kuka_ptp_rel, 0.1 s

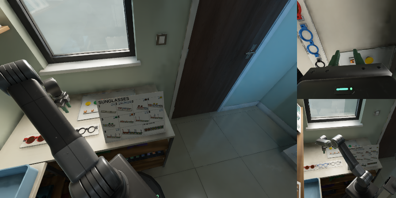R joints -1 65 55 0 60 -52, 718 -56 95, 0 0 -100, 79 -61 0, 43. Torso joints 493. Base. Head -46 45. Camera -111 -59 777, 49 -51 -71, -72 -69 0

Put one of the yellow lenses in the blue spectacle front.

PTP_REL {A1 2.22, A2 1.02, A3 -2.33, A4 -0.04, A5 1.29, A6 -1.87}
GRIP(48.0)
